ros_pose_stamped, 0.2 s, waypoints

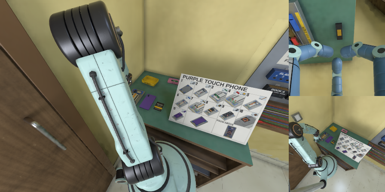R 68 -394 37, 18 -13 -98, 92 37 12, 14, tips 0 -15 133, 13 8 133, -12 7 133. Base. Head -97 43. Camera -26 128 599, -9 -73 -68, -99 13 0
pose: {position: {x: 0.0678, y: -0.3941, z: 0.0365}, orientation: {x: 0.560, y: 0.821, z: -0.002, w: 0.112}}
gripper: {position: 0.0136}
thumb: {thumb_x: 0.0000, thumb_y: -0.0152, thumb_z: 0.1327}
index: {index_x: 0.0127, index_y: 0.0077, index_z: 0.1326}
middle: {middle_x: -0.0124, middle_y: 0.0074, middle_z: 0.1327}
base: {forward: 0.0000, left: 0.0000, turn_left: 0.000}
head: {pan: -1.698, tilt: 0.749}

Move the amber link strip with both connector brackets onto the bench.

pose: {position: {x: 0.0551, y: -0.4108, z: 0.0383}, orientation: {x: 0.648, y: 0.754, z: 0.004, w: 0.107}}
gripper: {position: 0.0133}
index: {index_x: 0.0122, index_y: 0.0074, index_z: 0.1326}
middle: {middle_x: -0.0126, middle_y: 0.0076, middle_z: 0.1329}
base: {forward: -0.0001, left: 0.0002, turn_left: 0.000}
